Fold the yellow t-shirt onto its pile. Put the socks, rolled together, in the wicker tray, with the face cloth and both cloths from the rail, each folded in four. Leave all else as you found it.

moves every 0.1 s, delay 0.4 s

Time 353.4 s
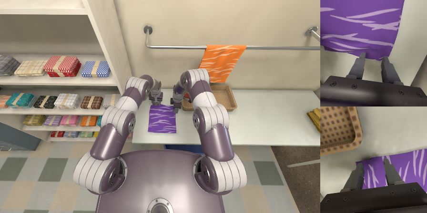C557 R531709376500600500499500400049e537593337 L494710387502600505401501514040e478603336 E500557

R506493499500489500496 L501496476498498498500
R505495498500489500500 L501497476499499498500
R504496499500489500500 L502498476499499498497
R503497499500487500500 L502499476
R503498500500485500495 L502500477499499500500
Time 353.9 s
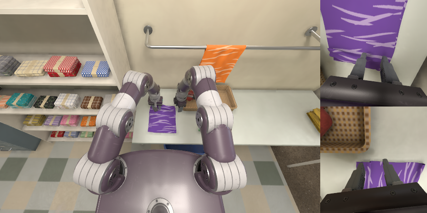C557 R536705376500600500520500402045e540588337 L494707374506600504401506511036e478593333 E500557

R502498499500485500500 L503501477
R502499499500485500500 L505501477499499501500
R502499500500484500500 L506503476499499501500
R502499500500484500496 L507503477499498501497
R501498500501485500500 L508504476
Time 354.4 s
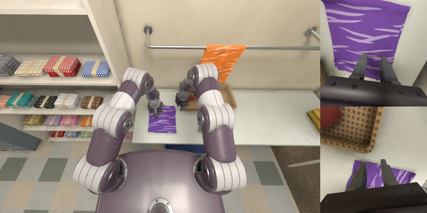C557 R538703376500600500543500410036e542587337 L496707362508600503401508509033e480587330 E500557

R501498500501485500500 L509504476499499501500
R501499500500484500500 L510505477499499501500
R501499500500484500497 L510506477499499501500
R500499501500485500500 L510507477500499501500
R500499501500486500500 L510507479500499501497
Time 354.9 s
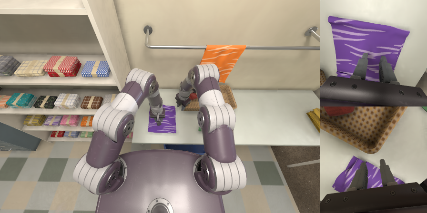C557 R539703376500600500567501425032e542587337 L499708350506600501400506506030e485586327 E500557

R500499500500491500500 L507504486
hold
hold
hold
hold
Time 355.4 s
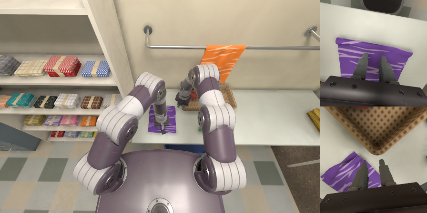C557 R540703377500600500585500447029e543588337 L504712339504600501400504505027e493587323 E500557

hold
hold
hold
L500500500
R499499499
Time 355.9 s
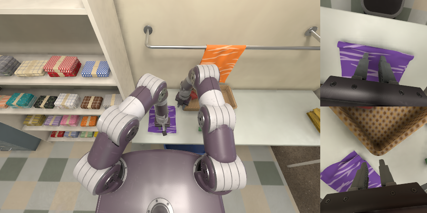C557 R540703377499600500586501450029e543588337 L505712337504600501400504505027e494587322 E500557

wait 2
L498506497500499501503
L498513494500499502500
L498514493500499502500
L499511495500499502500
L499508497
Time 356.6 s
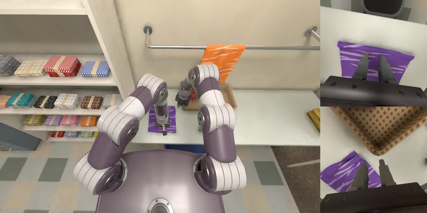C557 R540703377500600500586501449029e543588337 L505713338504600501400504504027e494587322 E500557

L499506499
L499505499
L499504500
hold
hold
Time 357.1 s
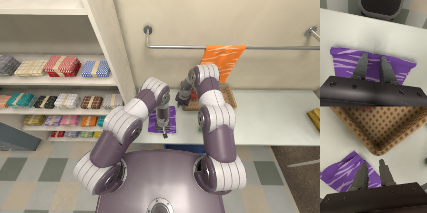C557 R540703377499600500586501449029e543588337 L505719336500600500400500503030e496593323 E500557

L499502499500500500493
hold
hold
hold
L499502499500500500496
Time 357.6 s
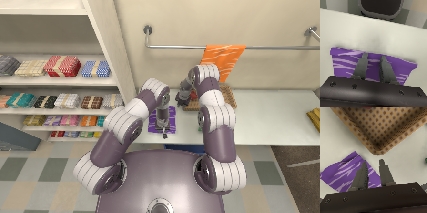C557 R540703377499600500586501449029e543588337 L504720336500600500400500503028e497594324 E500557

hold
hold
hold
L500502499500500500494
hold
L499502499
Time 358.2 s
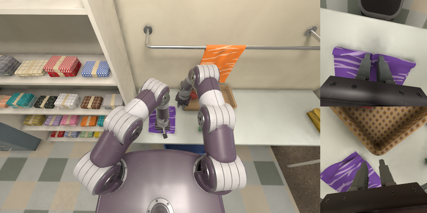C557 R540703377499600500586501449029e543588337 L504720336500600500400500503020e497594324 E500557

hold
L499502499500500500496
hold
hold
hold
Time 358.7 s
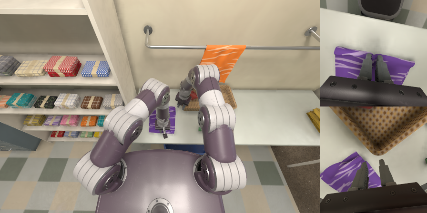C557 R540703377500600500586501449029e543588337 L505720336500600500400500503014e497594324 E500557

L499502499501500500496
hold
L499502499500500500500
hold
hold
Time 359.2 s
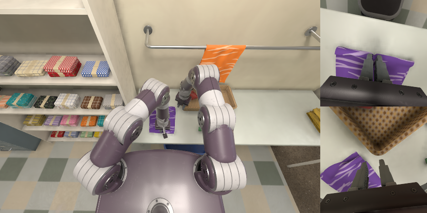C557 R540703377499600500586501449029e543588337 L505720336500600500400500503007e497594324 E500557

hold
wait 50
L499501499500500499500
L499501499500500496500
L499501499500500494500
R496500500500498500500 L499500499500500493500
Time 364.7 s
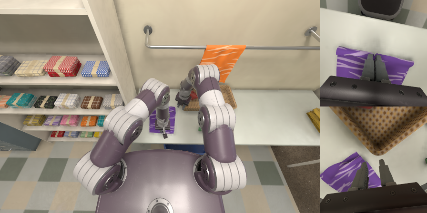C557 R540703377499600500586501449029e543588337 L505720336500600500400500502007e497594324 E500557

R488502502501495500500 L499499499500500491500
R482503504501493500500 L500499500500500490500
R480503504501492500500 L499498500500501489500
R481504505501492500500 L499497499500501489500
R481504505502492501500 L500497499500500489500
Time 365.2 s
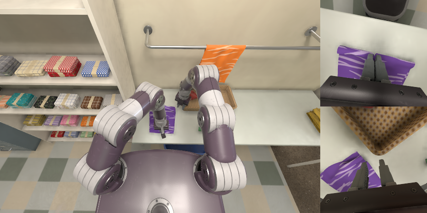C557 R539703377499600500587501451029e542588337 L504720336509600500400509502007e491595320 E500557

R481504505502492501500 L500497500500500491500
R481504504501492501500
R481504504501492501500 L500499499
R481504504501492501500
R482504505502492500500
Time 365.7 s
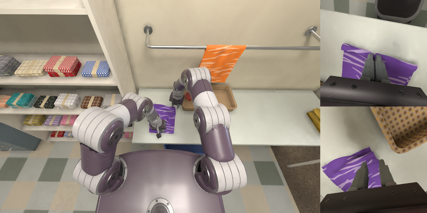C557 R529705380499600502593502465029e537591337 L505719336527596500404527502007e478599311 E500557

R481504504502493500500
R481503504501493501500
R481503505501492501500
R482504505502492501500
R481505504502492500500
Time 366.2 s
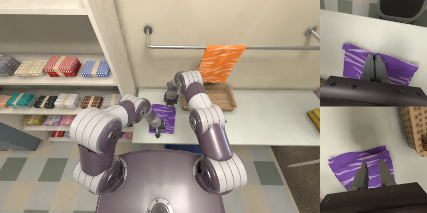C557 R519708383498600504598503479029e531596337 L505719336529596500404529503007e476600310 E500557

R484503503501494500500
hold
R498499500501499501500
hold
hold
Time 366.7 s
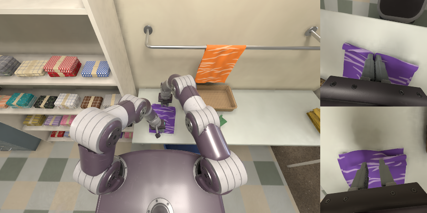C557 R509711386497600505600503493029e525602337 L505719336529596500404529503007e476600310 E500557

R499507501499500499500
R498515503498500499500
R498517502497500499500
R499513501498500499500
R499509500
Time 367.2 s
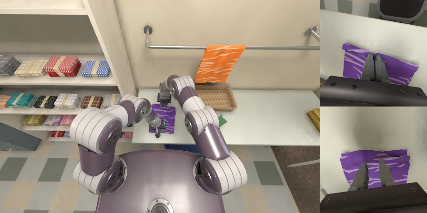C557 R507711386496600506600504494029e524603337 L505719336529596500404529503007e476600310 E500557

R500507499
R500504499
R500503499
hold
hold
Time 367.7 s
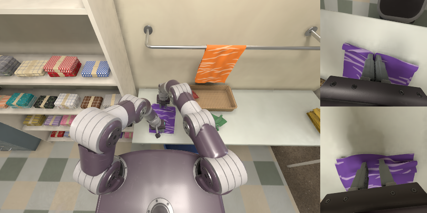C557 R507719387498600502600502495029e524614337 L505719336529596500404529503007e476600310 E500557

R501499499500500500495
hold
R500500499
hold
hold
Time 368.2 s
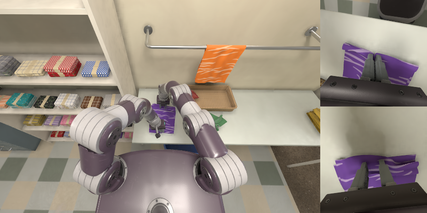C557 R507720387498600502600502495029e524615337 L505719336529596500404529503007e476600310 E500557

R500499499500500500495
hold
R500499499500500500495
hold
R500499499500500500496
hold
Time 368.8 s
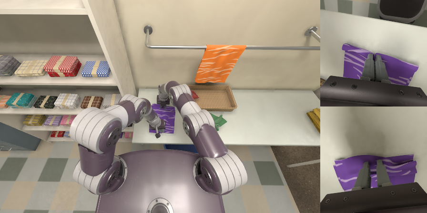C557 R507720387498600502600502494019e524616337 L505719336529596500404529503007e476600310 E500557

hold
R500500499500500500497
hold
R500499499500500500504
R500499499500500500495
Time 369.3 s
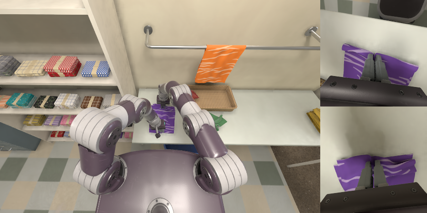C557 R507720387498600502600502494010e524616337 L505719336529596500404529503007e476600310 E500557

hold
hold
hold
hold
hold
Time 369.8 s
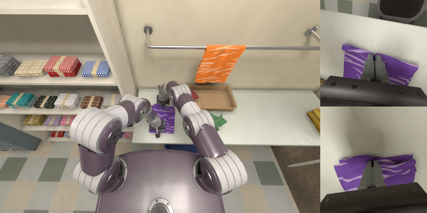C557 R507720387498600502600502494002e524616337 L505719336529596500404529503007e476600310 E500557

L500499499
R501494499501501500500 L500496499
R501489499 L500492499501501501500
R500485499501501500500 L499489499
R501485498 L499487498500501501500
R501484498500501500500 L499486498500501501500
R501483499 L499486499500501502500
R501482499501502500500 L500485500500501502500
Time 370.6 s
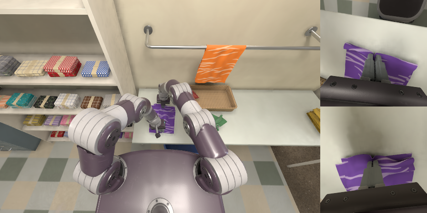C557 R507717387498600503600502494002e524613337 L505717336529596500404529504007e476599309 E500557

R502482498501502500500 L499484499501502502500
R503481498500505500500 L498483499501505503500
R505480498500508500500 L496482499502508504500
R507479497501510501500 L495481500502510504500
R509479496501510501500e503487500 L493479500502511505500e503477506
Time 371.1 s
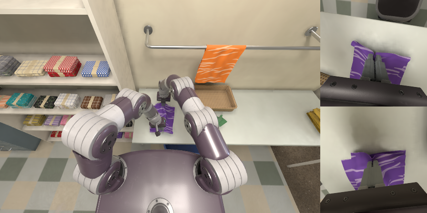C557 R507709387498600504600502491002e524604336 L504709336526596500404526506007e477591309 E500557

R511477496501510500500 L492478501502511505500
R513476496501510500500 L491477501502510505500
R514475496501510500500 L490475502502510505500
R514477495500509500500 L490476501501510505500
R509485497500506500500 L493485500501506504500
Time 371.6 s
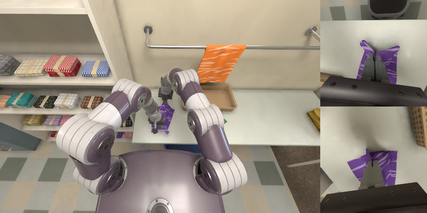C557 R511698386498600506597504476002e526593335 L501699336519598500404519522007e478580310 E500557

R504494499 L497494500
hold
hold
hold
hold
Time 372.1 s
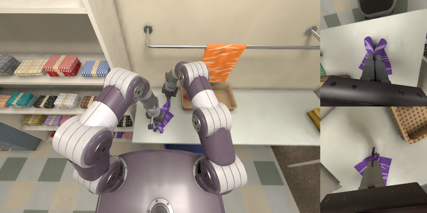C557 R517688385498600507593505462002e530581332 L497688337513599501408511536007e477569309 E500557

hold
hold
hold
hold
hold
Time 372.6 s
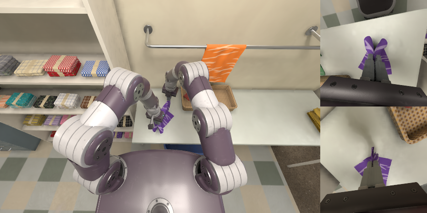C557 R517688385498600507593504463002e530581332 L497688337512599501407511536007e477569309 E500557

hold
hold
hold
hold
hold
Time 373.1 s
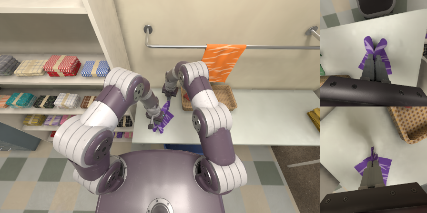C557 R517688385498600507593504463002e530581332 L497688337512599501407511536007e477569309 E500557

R495502500500499500500
R491505500499497500500 L500499499499499499500
R490506500499496500500 L499500499499499498500
R490506501499496500500 L499500499500499498500
R492507500499496500500 L499499499500499499500
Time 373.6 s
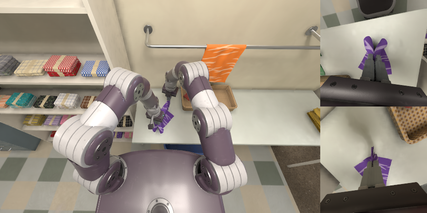C557 R517688385498600507593504463002e530581332 L497688337512599501407511536007e477569309 E500557

R494508499499497500500 L500499499500498499500
R496508499499498500500
R497508499499499500500 L499499499500499499500
R498509499499499501500 L499499499500499498500
R498509498 L499499499500499498500
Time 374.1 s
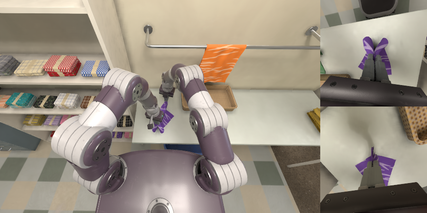C557 R512692386498600504595503469002e527586333 L497688337515599500407514534007e476569309 E500557

R498510497499500500500 L499499499500499499500
R499510497 L499499499500498499500
R500511497499499500500
R499510497499499500500 L500499499500499499500
R500506497
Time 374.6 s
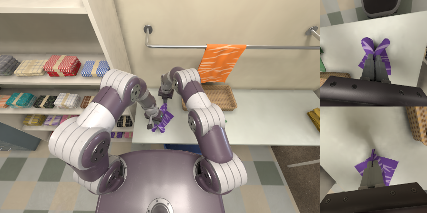C557 R510697385497600502596503471002e526591335 L497689337517598500407516532007e475569308 E500557

R500501498
hold
hold
R499496502501499500500 L501506500499499499500
R498493505501498500500 L502513502499498499500
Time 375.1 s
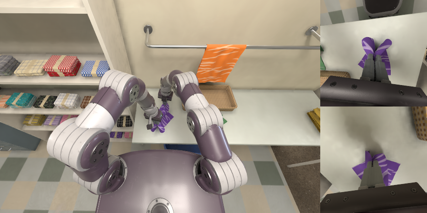C557 R510702384498600500596502472002e526596335 L496689337519598501406518530007e474570308 E500557

R497492507502498500500 L502516503500497499500
R497493507502498500500 L502516502500497499500
R497493505502498500500 L501515501500497499500
R498494503502497500500 L502514501500497500500
R498496502502497500500 L502515501500497500500
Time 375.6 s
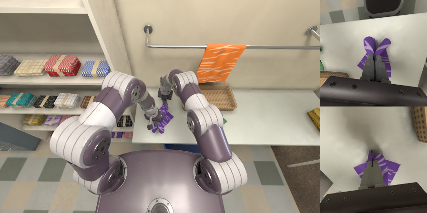C557 R509700386498600501596502474002e526596335 L497692338520598500406519528007e474572309 E500557

R499498501 L502515502500497499500
R499498501501499500500 L501514501500497500500
L501514501
R499499498 L502514500500499501500
L502514500500499501500
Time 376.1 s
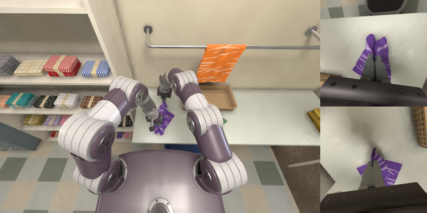C557 R508698389498600505598503478002e525595335 L498701339520598500405520523007e475580312 E500557

L502513501500498502500
L502513501
R500499499 L501513500500499501500
L501513500500499501500
R499499498 L501513500500498501500
